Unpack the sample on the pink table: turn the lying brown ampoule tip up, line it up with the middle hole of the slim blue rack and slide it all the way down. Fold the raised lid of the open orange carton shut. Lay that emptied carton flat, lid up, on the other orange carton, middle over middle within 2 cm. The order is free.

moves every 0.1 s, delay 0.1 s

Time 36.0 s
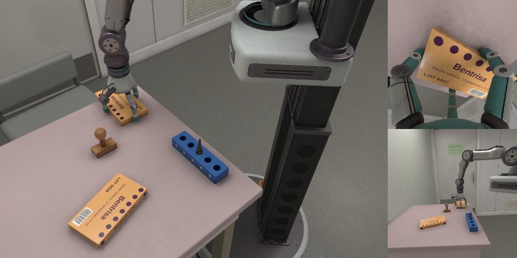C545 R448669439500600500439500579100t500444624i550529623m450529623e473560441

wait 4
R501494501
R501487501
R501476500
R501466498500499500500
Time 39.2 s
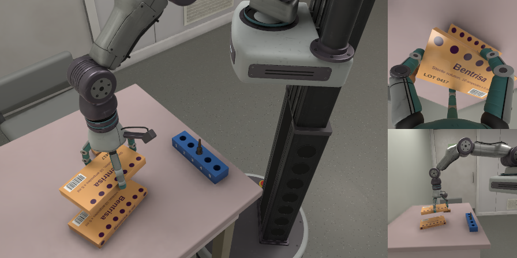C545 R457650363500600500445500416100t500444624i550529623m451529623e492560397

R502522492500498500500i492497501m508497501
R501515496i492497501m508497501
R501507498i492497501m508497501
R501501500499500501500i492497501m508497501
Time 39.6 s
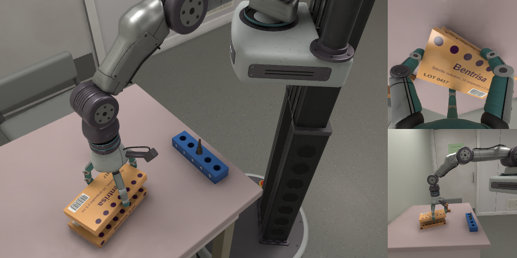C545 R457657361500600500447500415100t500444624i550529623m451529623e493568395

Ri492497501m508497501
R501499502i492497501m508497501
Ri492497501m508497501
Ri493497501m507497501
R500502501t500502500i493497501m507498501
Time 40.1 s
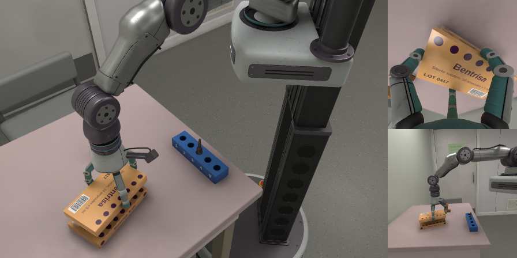C545 R457657361499600500447499415100t500444624i550529623m450529623e493568395

R499505501i493498501m507498501
R498509501t500501500i494498501m507498501
R497512500i494498501m507498501
R499511501i494498501m506498501
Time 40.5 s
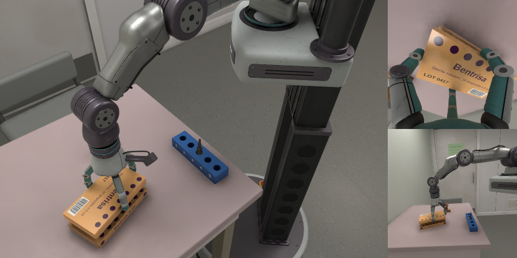C545 R457660360500600500447500415100t500444624i550529623m450529623e492571395

R500507501i494498501m506498501
R501503501i494498501m506498501
Ri494498501m506498501
Ri494498501m506498501
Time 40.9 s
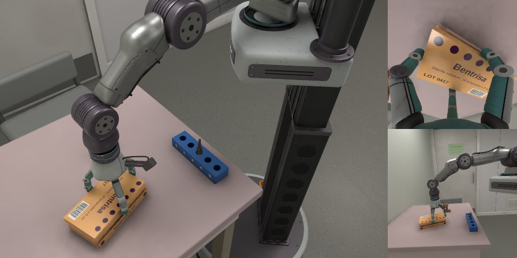C545 R456663360499600500447499415101t500444624i550529623m450529623e492576395

Ri494498501m506498501
Ri494498501m506498501
R501501501i494498501m506498501
R501503501i494498501m506498501
R501504502i494498501m506498501
R501503501i494498501m506498501
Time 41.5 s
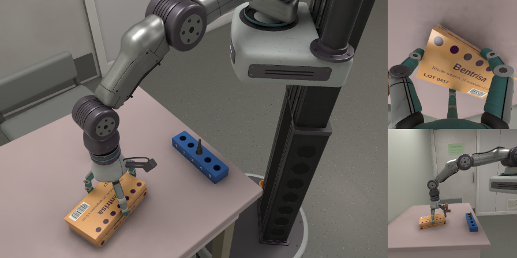C545 R456664360500600500447500415101t500444624i550529623m450529623e492577395

R501504501i494498501m506498501
R501499502i494498501m506498501
R501498502i494498501m506498501
Ri494498501m506498501
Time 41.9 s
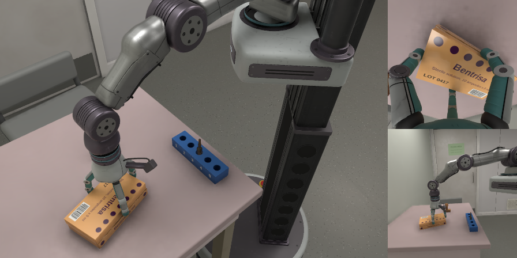C545 R456664360499600499447499415101t500444624i550529623m450529623e492578395

Ri494498501m506498501
Ri494498501m506498501
Ri494498501m506498501
Ri496499501m504499501
Rt500501500i499500500m501500500
Rt500498500i502501500m498501500
Rt500496500i503502500m497502500
Rt500491500i507504500m493504500
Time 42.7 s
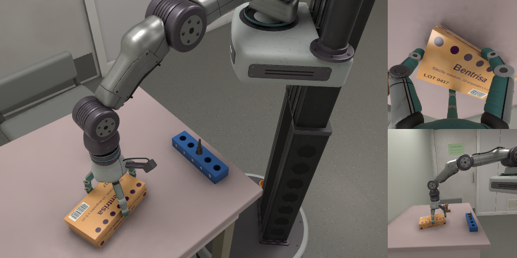C545 R456664360499600500447499415104t500443624i551530623m449530623e492578395

Rt500482495i515508495m485508495
R501498501t500484495
R501494501
R501488502t500495498
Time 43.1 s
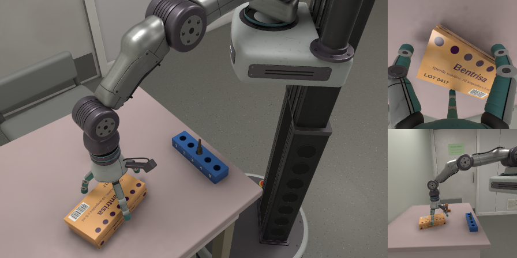C545 R456664360499600500447499415119t500425620i564537620m436537620e492578395

R502480502498500501500t500499499
R504473504496500504500
R506465506493500507500
R507463508491500509500
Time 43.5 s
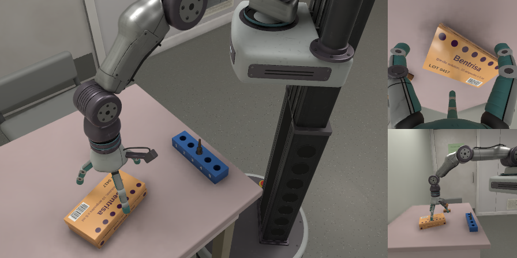C545 R457655361495600496447494415119t500423618i566538619m434538619e492567395

R507466508491500509500
R507473507493500508500
R505482505495500505500
R503490503497500503500
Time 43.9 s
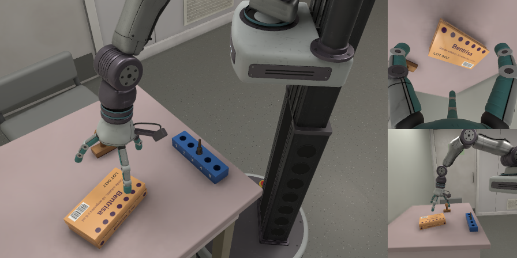C545 R459642363483597484449477417119t500423618i566538618m434538618e496545399

hold
hold
R500500502
R500499502
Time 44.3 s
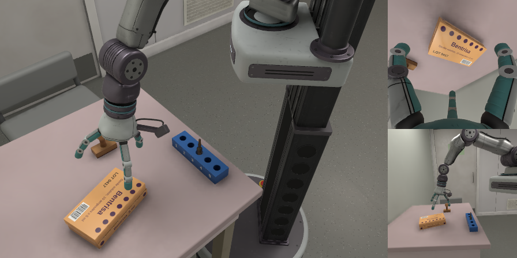C545 R459640363481597482449475417119t500423618i566538618m434538618e497542400

hold
hold
hold
hold
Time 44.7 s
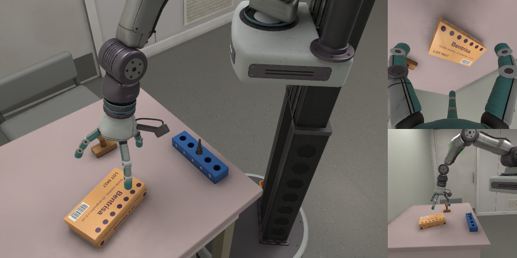C545 R459640363481597482449475417119t500423618i566538618m434538618e497542400

hold
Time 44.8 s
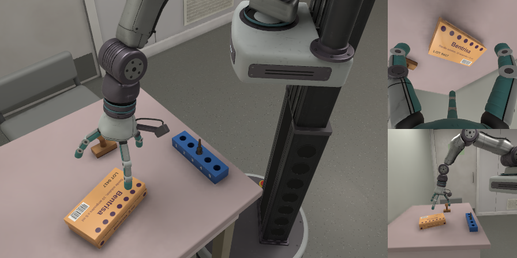C545 R459640363481597482449475417119t500423618i566538618m434538618e497542400

hold
hold
hold
hold
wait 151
done
